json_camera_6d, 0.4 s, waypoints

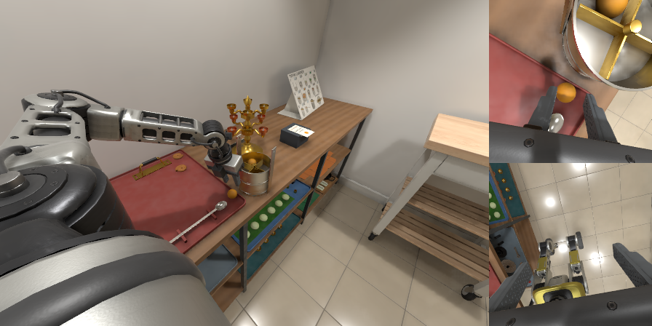R 348 26 61, 0 79 62, 71 43 -56, 110. L -44 61 617, 18 65 74, 89 21 -40, 37. Base. Head 45 38. Camera 1312, 0 -79 -62
{"right": {"position": [0.348, 0.026, 0.061], "rotation": [0.706, -0.436, 0.558, 0.708, 0.435, -0.556], "gripper": 0.110}, "left": {"position": [-0.044, 0.061, 0.617], "rotation": [0.414, -0.734, 0.538, 0.892, 0.207, -0.403], "gripper": 0.037}, "base": [0.000, 0.000, 0.000], "head": [0.784, 0.663]}

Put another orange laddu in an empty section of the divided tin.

{"right": {"position": [0.348, 0.026, 0.061], "rotation": [0.706, -0.436, 0.558, 0.708, 0.435, -0.556], "gripper": 0.110}, "left": {"position": [-0.043, 0.102, 0.650], "rotation": [0.413, -0.735, 0.538, 0.891, 0.204, -0.406], "gripper": 0.050}, "base": [0.000, 0.000, 0.000], "head": [0.783, 0.663]}
